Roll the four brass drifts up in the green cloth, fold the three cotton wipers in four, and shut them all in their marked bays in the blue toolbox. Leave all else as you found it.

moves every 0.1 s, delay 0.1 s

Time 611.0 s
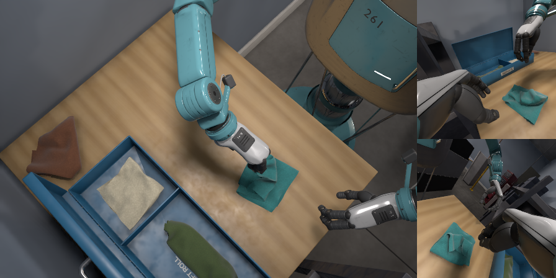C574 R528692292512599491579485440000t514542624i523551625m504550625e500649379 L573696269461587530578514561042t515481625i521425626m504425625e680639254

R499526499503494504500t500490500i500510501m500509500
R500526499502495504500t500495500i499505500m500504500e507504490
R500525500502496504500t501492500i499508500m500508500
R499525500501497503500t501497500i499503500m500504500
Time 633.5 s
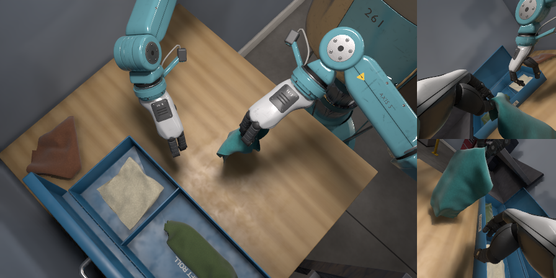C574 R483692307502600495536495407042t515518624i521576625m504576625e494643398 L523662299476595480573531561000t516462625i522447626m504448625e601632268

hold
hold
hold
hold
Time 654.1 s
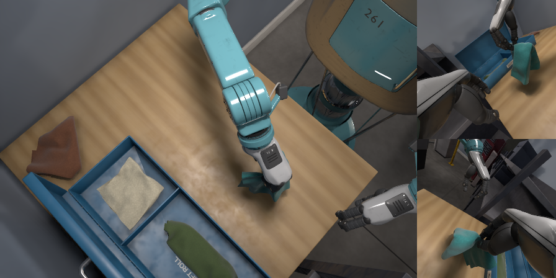C574 R534684284501600498547498412000t517537624i522552626m504551625e501643373 L581692265475597501583520552041t515481624i521425625m504425625e682636254

R479496505497511498500
R479496505497512498500
R479496506497512499500
R480495506497512499500
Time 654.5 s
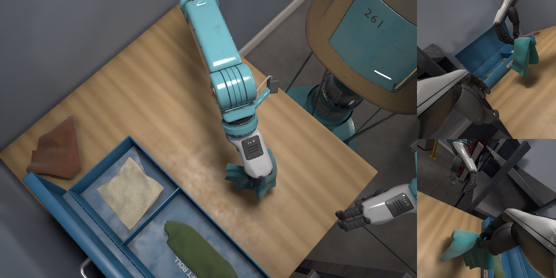C574 R525682286502600494531493405000t517537624i522552626m504551625e498643381 L581692265475597501583520552041t515481624i521425625m504425625e682636254

R481496506497511499500
R481496505497511499500
R481496505497512500500
R481496506497512500500e495497515
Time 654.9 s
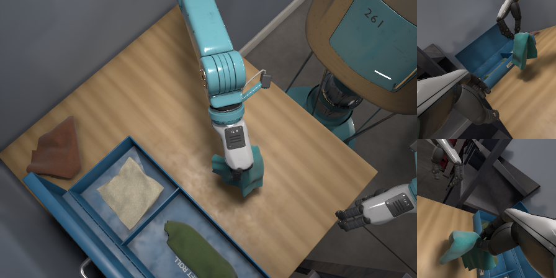C574 R516680288502599489514489402000t516537624i522552626m504551625e496644387 L581692265475597501583520552041t515481624i521425625m504425625e682636254

R481496506496511500500
R481496506496511500500
R482497506497511500500
R483497505497511500500
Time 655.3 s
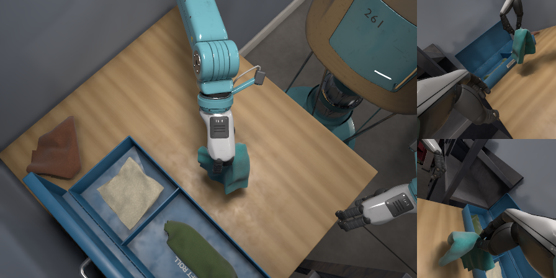C574 R508679291500599483498483401000t516537624i522552626m504551625e494643393 L581692265475597501583520552041t515481624i521425625m504425625e682636254

R482496506496512500500
R483496506496512501500
R483497506497512501500
R483497506497511501500
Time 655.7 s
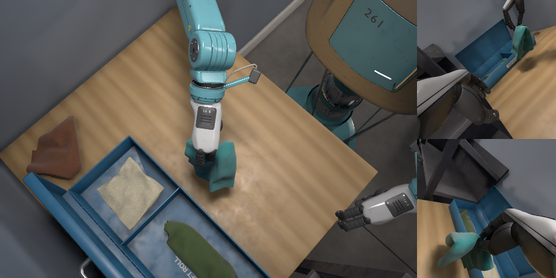C574 R501677293496598479481478404000t516537624i522552626m504551625e494644398 L581692265475597501583520552041t515481624i521425625m504425625e682636254

R483497506497511501500
R483496506496511501500
R484496506496511501500
R484497506497512502500
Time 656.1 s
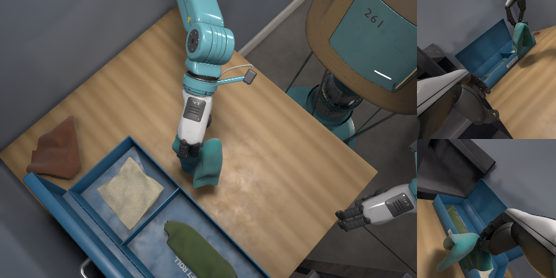C574 R493676295491596474466473410000t516537624i522552626m504551626e494646401 L581692265475597501583520552041t515481624i521425625m504425625e682636254

R484497506497512502500
R484497505497511502500
R484497506497511502500
R485497506497511502500
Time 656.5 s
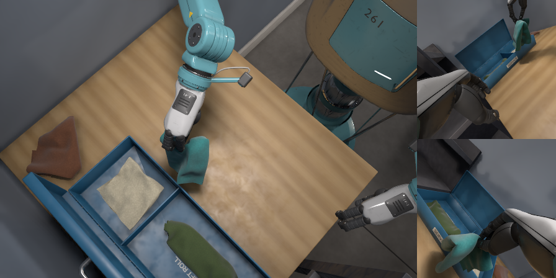C574 R486674298484595472452468418000t516537624i522552626m504551626e494647403 L581692265475597501583520552041t515481624i521425625m504425625e682636254

R487497505497510502500
R489497504497509502500
R492498504498507502500e500499501
R494499503499505501500
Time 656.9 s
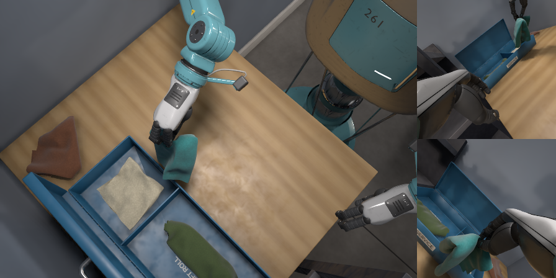C574 R481673300478593471443463426000t516537624i522552626m504551626e495648404 L581692265475597501583520552041t515481624i521425625m504425625e682636254

hold
R499500500
hold
hold
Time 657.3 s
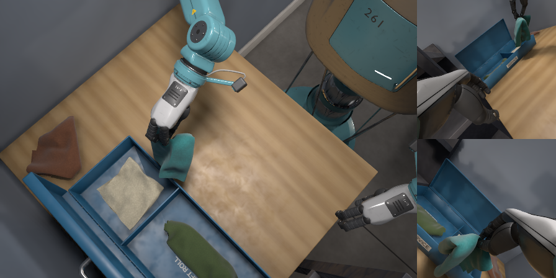C574 R480673300477593471442463428000t516537624i522552626m504551626e495648404 L581692265475597501583520552041t515481624i521425625m504425625e682636254

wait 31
R500500501
R499500503500501500500 B500500502
R498500506 B501499506
R497500509500502500500 B502499509
R496500513500503500500 B503499512
R496501516500503500500 B503499514
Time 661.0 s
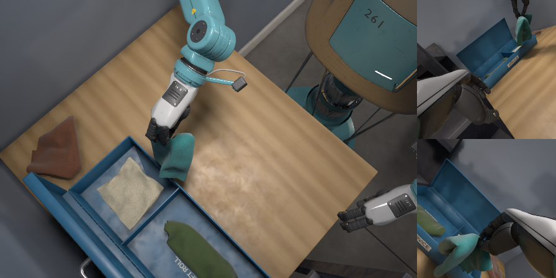C574 R480673300477593471441463428000t516537624i522552626m504551626e493648404 L582692264475597501582520554041t515481624i521425625m504425625e684636256

R495501518500504500500 B503498517
R495500520500504500500 B503498519
R494500521500504500500 B504498520
R494500522501505500500 B504498521
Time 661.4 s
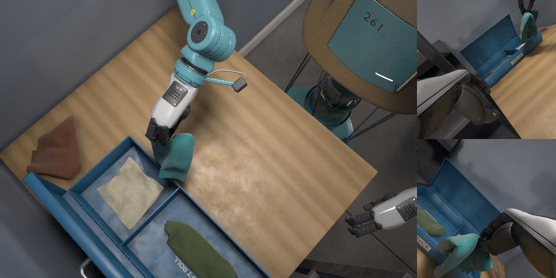C574 R480673300477593471441463428000t516537624i522552626m504551626e489647403 L587692262475597499579520558041t515481624i521425625m504425625e689636259

R494500523501505500500 B504498522
R494500524500504500500 B504498522
R494500523500504500500 B504498521
R494500521500505500500 B504498520
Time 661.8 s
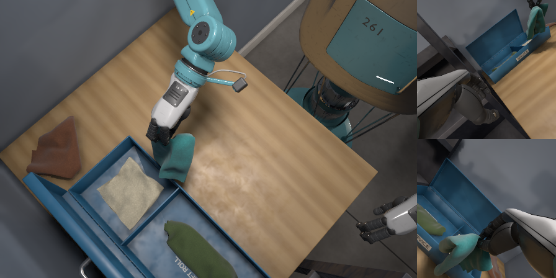C574 R481673300477593471442463428000t516537624i522552626m504551626e485645402 L592692260475597498575520563041t515481624i521425625m504425625e694636264

R494500519500504500500 B504498519
R495500517500503500500 B503498517
R496500516500503500500 B503498514
R497500513500503500500 B502498511
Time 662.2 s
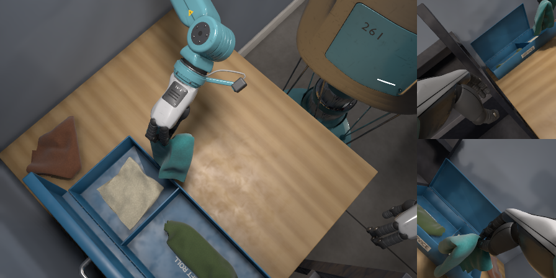C574 R480673300476593471442463428000t516537624i522552626m504551626e482642402 L597692258475597496571520567041t515481624i521425625m504425625e698636268

R497500509 B502499509
R498500506501501500500 B501500506
hold
R500500501
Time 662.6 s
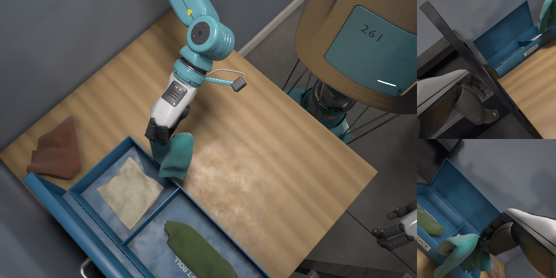C574 R480673300476593472442463428000t516537624i522552626m504551626e481641401 L599692257476597496569520569041t515481624i521425625m504425625e700636269

hold
hold
hold
hold
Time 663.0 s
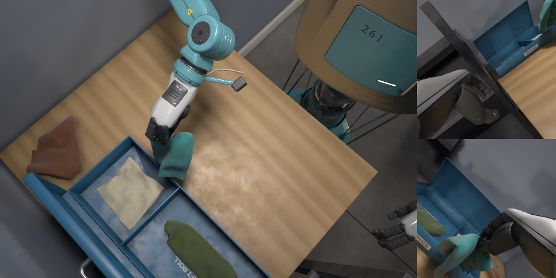C574 R480673301476593472441463428000t516537624i522552626m504551626e481641401 L599692257476597496569520569041t515481624i521425625m504425625e700636269

hold
hold
hold
hold
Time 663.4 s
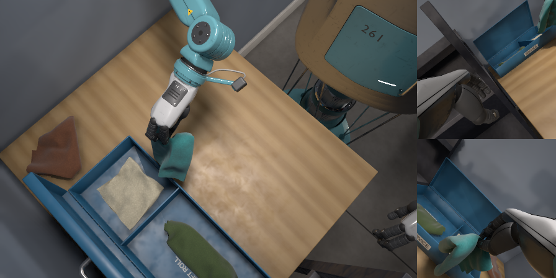C574 R480673301476593472441463428000t516537624i522552626m504551626e481641401 L599692257476597496569520569041t515481624i521425625m504425625e700636269

hold
hold
hold
hold
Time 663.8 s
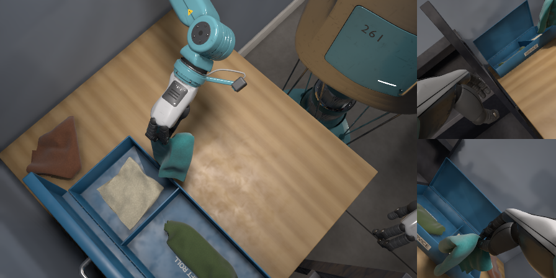C574 R480673301476593472441463428000t516537624i522552626m504551626e481641401 L599692257476597496569520569041t515481624i521425625m504425625e700636269

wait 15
R501501503500502500500
R503503506501504499500
R505506508501507499500
R506509510502509498500
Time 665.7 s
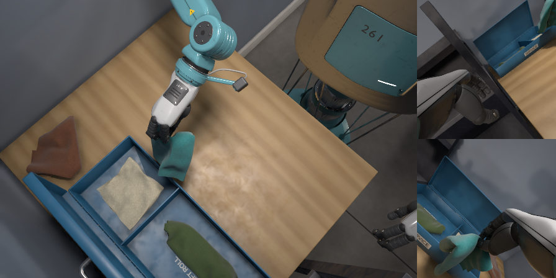C574 R481674302476593473438464430000t516537624i522552626m504551626e481642401 L599692257476597496569520569041t515481624i521425625m504425625e700636269

R505511511502509498500
R503512510502509498500
R501513507502509498500
R499514505502508498500
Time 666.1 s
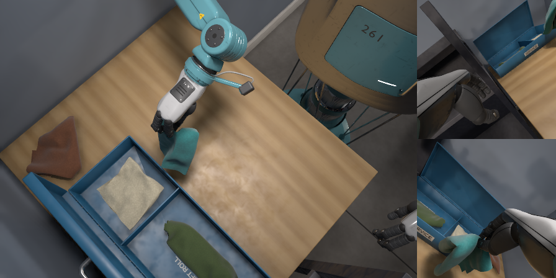C574 R483679307476595479428468438000t516537624i522552626m504551626e482645399 L599692257476597496569520569041t515481624i521425625m504425625e700636269

R497515503502507498500
R496516502502506498500
R495516501502505498500
R495516501502504498500
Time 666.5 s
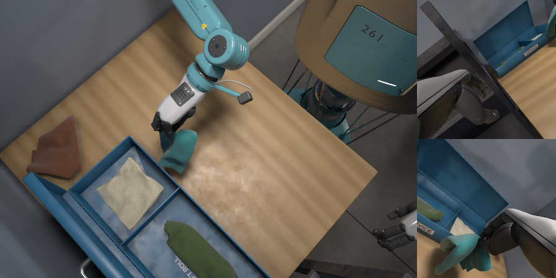C574 R482685308477596484422472445000t516537624i522552626m504551626e483649397 L599692257476597496569520569041t515481624i521425625m504425625e700636269

R494515499501503499500
R493513496500502499500
R491510493
R490507490
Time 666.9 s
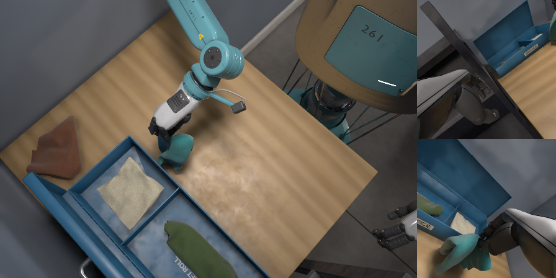C574 R479691307478597486419474448000t516537624i522552626m504551626e484651396 L599692257476597496569520569041t515481624i521425625m504425625e700636269

R489504489
R489503489
R488503489
R488503488e499499491
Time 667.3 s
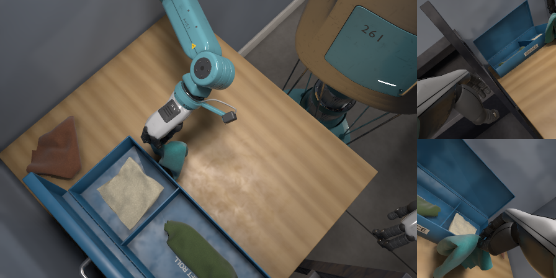C574 R474693303478597486419474448000t516537624i522552626m504551626e484652393 L599692257476597496569520569041t515481624i521425625m504425625e700636269

R489502488
R489502489
R489503489
R489504489
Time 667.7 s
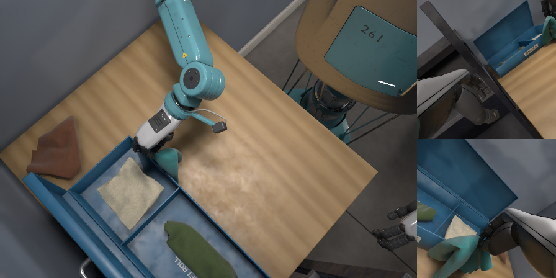C574 R469695298478597486419474448000t516537624i522552626m504551626e484652389 L599692257476597496569520569041t515481624i521425625m504425625e700636269

R489504489
R489504488
R489505488
R489505489
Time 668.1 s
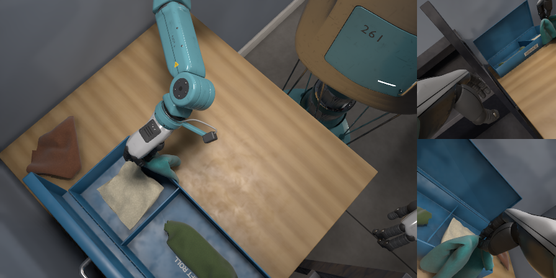C574 R464696293478597486419474448000t516537624i522552626m504551626e485653385 L599692257476597496569520569041t515481624i521425625m504425625e700636269

R489505489
R489504489
R490504488
R489505489
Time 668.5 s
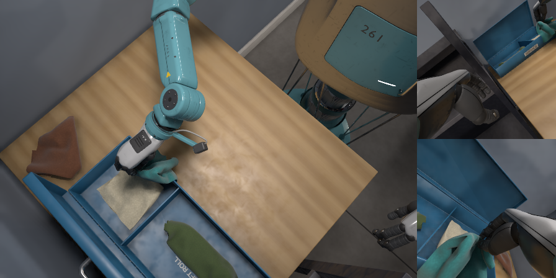C574 R460698288478597486419474448000t516537624i522552626m504551626e486654381 L599692257476597496569520569041t515481624i521425625m504425625e700636269

R490505490
R491504492
R494503494
R496502496
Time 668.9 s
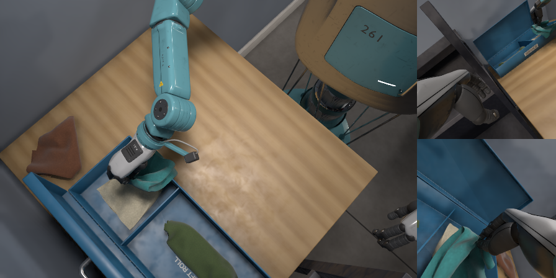C574 R456700284478597486419474448000t516537624i522552626m504551626e487655377 L599692257476597496569520569041t515481624i521425625m504425625e700636269

R498501497
hold
R500500500
hold
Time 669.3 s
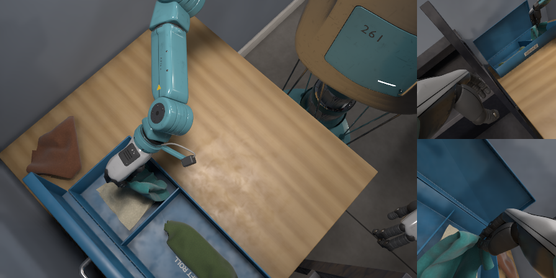C574 R455701283478597486419474448000t516537624i522552626m504551626e487655376 L599692257476597496569520569041t515481624i521425625m504425625e700636269

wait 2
R499501498
R497502497
R494503494500499500500
R492505493
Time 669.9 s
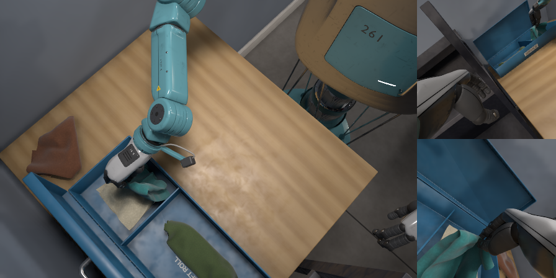C574 R454701282478597486419474447000t516537624i522552626m504551626e488655375 L599692257476597496569520569041t515481624i521425625m504425625e700636269

R492506493500499499500e501497492
R493506493
R493506493500499500500
R493508494501498499500
